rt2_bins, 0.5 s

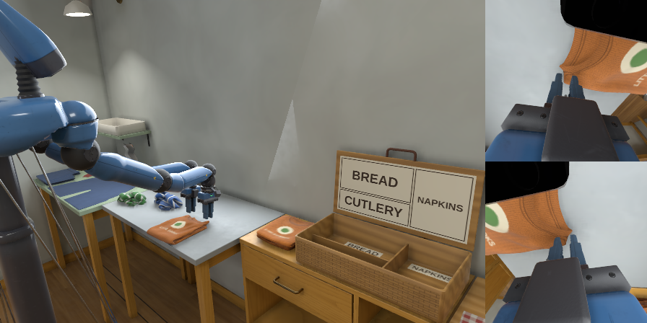R 657 -72 847, -13 -1 -99, 99 5 -13, 18. L 650 60 846, -14 -1 -99, -99 -5 14, 18. Base. Camera -291 -1339 1547, 67 70 -27, 71 -70 -7

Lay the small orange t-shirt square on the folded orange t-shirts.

0 129 127 161 131 87 131 156 129 130 161 131 87 125 155 128 128 128
